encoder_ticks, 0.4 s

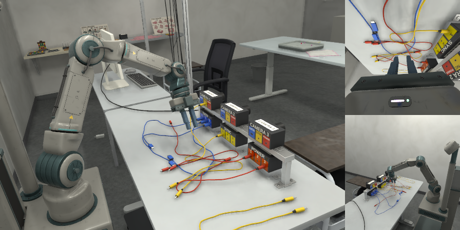R joints -45 28 -34 96 -13 64 103, 554 80 138, 6 -45 -89, 99 14 0, 22. Torso joints 344. Base. Camera 166 -804 609, 30 87 -40, 93 -37 -9
1530,2367,1665,3141,1901,2775,3217,22,344,0,0,2048

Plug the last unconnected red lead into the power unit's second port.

1533,2399,1599,3125,2015,2922,3479,22,344,0,0,2048
